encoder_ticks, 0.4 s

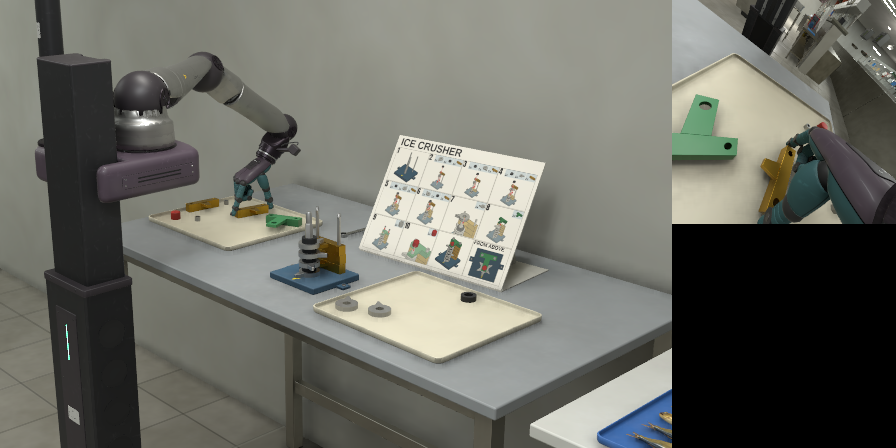R joints -31 89 -32 40 -131 -93 15, 539 230 23, 0 0 -100, -99 17 0, 71, tips 15 -12 123, 16 104 124, 7 44 74, -10 41 66, -21 40 59. Torso joints 861. Base. Camera -1142 -1862 813, 66 69 -30, 72 -69 0
1691,3066,1687,2499,560,987,2215,71,15,-12,123,16,104,124,7,44,74,-10,41,66,-21,40,59,861,0,0,2048

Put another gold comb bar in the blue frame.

1691,3066,1687,2499,560,987,2215,51,15,6,126,16,92,127,7,43,73,-10,41,64,-21,40,58,861,0,0,2048
